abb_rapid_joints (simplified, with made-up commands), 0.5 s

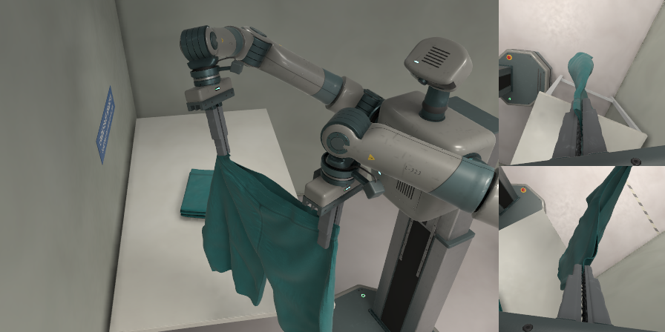R joints 123 28 -94 72 -50 96 -73, 633 -111 1395, -4 35 -94, 84 53 16, 3. L joints 134 39 -105 98 123 -97 -19, 549 219 1349, 3 -1 -100, 97 25 3, 4. Torso joints 788. Base. Camera 960 705 2007, -35 -72 -60, -90 44 -1
T_ROB_R: MoveAbsJ [122.8,27.8,-93.8,71.8,-50.2,95.6,-73.0], v10, fine, tool0;
T_ROB_R: g_MoveTo 3.0;
T_ROB_L: MoveAbsJ [133.8,38.8,-105.4,97.9,123.2,-97.1,-18.8], v10, fine, tool0;
T_ROB_L: g_MoveTo 3.8;
Set_torso [788.0];
Set_base [0.0,0.0,0.0];

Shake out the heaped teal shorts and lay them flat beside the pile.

T_ROB_R: MoveAbsJ [119.9,18.7,-92.6,62.5,-55.6,98.7,-91.2], v150, fine, tool0;
T_ROB_R: g_MoveTo 3.3;
T_ROB_L: MoveAbsJ [138.2,43.2,-108.0,108.3,123.7,-95.3,-1.4], v100, fine, tool0;
T_ROB_L: g_MoveTo 4.5;
Set_base [0.1,0.0,0.0];
